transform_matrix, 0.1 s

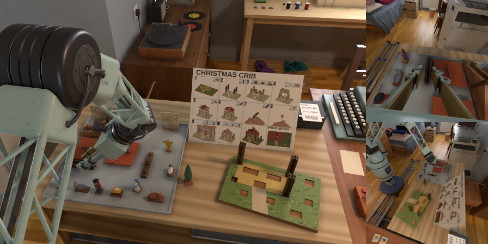R 835 207 49, 0 71 -71, 100 0 0, 33. Base. Camera 185 -286 888, 73 13 -67, 16 -99 -2
matrix: -0.001 1.000 -0.005 0.835 0.707 0.004 0.708 0.207 0.708 -0.003 -0.707 0.049; gripper: 0.033
base: 0.000 0.000 0.000

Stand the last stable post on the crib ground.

matrix: -0.001 1.000 -0.003 0.830 0.707 0.002 0.708 0.207 0.708 -0.001 -0.707 0.050
